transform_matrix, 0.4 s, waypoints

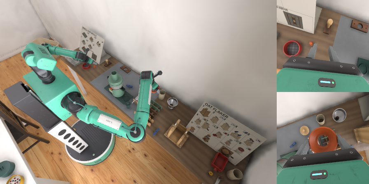R 585 -453 277, 38 -6 -92, -15 -99 1, 93. L 514 290 135, 56 8 -82, 14 -99 -1, 42. Base. Camera 17 -826 1158, 42 40 -81, 68 -73 -1
right matrix: 0.913 -0.151 0.378 0.585 -0.137 -0.989 -0.063 -0.453 0.383 0.005 -0.924 0.277; gripper: 0.093
left matrix: 0.815 0.136 0.563 0.514 0.108 -0.991 0.083 0.290 0.569 -0.007 -0.822 0.135; gripper: 0.042
base: 0.000 0.000 0.000

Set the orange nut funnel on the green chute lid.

right matrix: 0.901 0.220 0.375 0.561 0.206 -0.975 0.078 -0.374 0.383 0.007 -0.924 0.305; gripper: 0.084
left matrix: 0.808 0.225 0.545 0.518 0.180 -0.974 0.136 0.355 0.561 -0.011 -0.828 0.073
